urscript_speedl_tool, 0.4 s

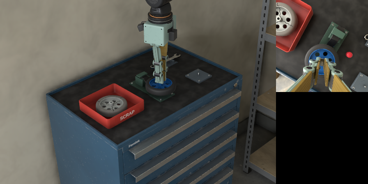R 58 916 1543, 0 100 0, 45 0 90, 12. Camera 1001, -2 54 84, 100 3 0

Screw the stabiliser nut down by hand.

speedl(in_tool([0.001, 0.001, 0.001, 0.00, 0.00, 1.54]), a=5)
rq_move(255)
